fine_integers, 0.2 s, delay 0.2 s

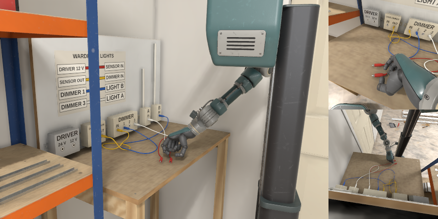R 275 -255 17, 12 46 -88, 97 -25 0, 13, tips 17 28 106, 17 67 108, 6 44 74, -10 41 66, -22 39 60. Base. Camera 12 766 442, 28 -94 -21, -96 -29 2
27545,-25487,1652,-22018,-17123,-5556,1271,1738,2751,10619,1740,6683,10781,633,4361,7415,-996,4063,6591,-2159,3908,5967,0,0,0

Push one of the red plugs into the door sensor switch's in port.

27683,-24765,-589,-22025,-17121,-5546,1273,1748,2824,10620,1739,6686,10776,630,4377,7356,-1002,4085,6521,-2142,3922,5939,-6,-2,1
